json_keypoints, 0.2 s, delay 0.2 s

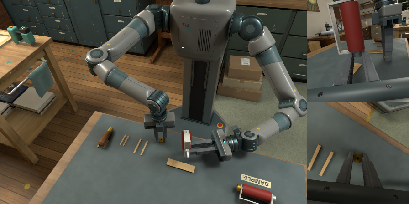R 596 -27 27, 0 0 -100, -40 92 0, 22. L 640 110 84, 47 -89 -1, -89 -47 0, 21. Camera 1150 226 915, -62 -31 -72, -37 93 -7
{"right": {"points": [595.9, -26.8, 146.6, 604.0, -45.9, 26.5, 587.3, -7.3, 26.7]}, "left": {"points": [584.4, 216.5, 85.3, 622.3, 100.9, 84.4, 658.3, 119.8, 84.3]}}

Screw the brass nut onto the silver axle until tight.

{"right": {"points": [595.7, -24.8, 174.3, 600.2, -33.6, 54.3, 591.9, -15.1, 54.3]}, "left": {"points": [584.5, 216.3, 85.7, 631.5, 105.5, 85.1, 649.2, 114.8, 85.1]}}
